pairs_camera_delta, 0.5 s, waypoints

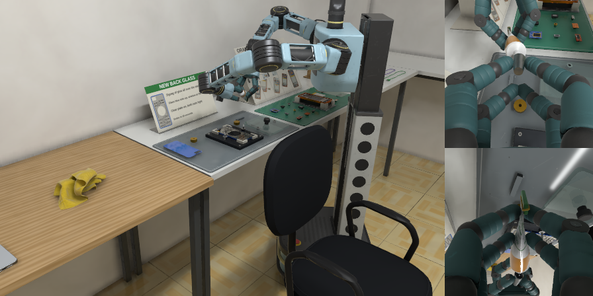R 104 -243 1862, -22 98 1, 92 21 -34, 0, tips 19 -5 130, 19 10 130, -19 15 130, -19 -12 130. L 57 -229 1762, 53 9 85, 80 27 -53, 10, tips 18 13 130, 19 -13 130, -19 -6 131, -19 5 131. Base. Camera 685, 0 -90 -43

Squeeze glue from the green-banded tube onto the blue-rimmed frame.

R: position x=+1 y=+0 z=-1 rotation rx=-0.1 ry=+0.0 rz=+0.0 thumb thumb_x=+0 thumb_y=+4 thumb_z=-2 index index_x=+0 index_y=-5 index_z=-2 middle middle_x=+0 middle_y=-9 middle_z=-3 ring ring_x=+0 ring_y=+9 ring_z=-4 | L: position x=+4 y=+0 z=+11 rotation rx=-0.8 ry=+2.7 rz=+0.0 grip=-10 thumb thumb_x=+0 thumb_y=-8 thumb_z=-3 index index_x=+0 index_y=+13 index_z=-5 middle middle_x=+0 middle_y=+15 middle_z=-7 ring ring_x=+0 ring_y=-14 ring_z=-8 | base forward=+0 left=+0 turn_left=+0.0
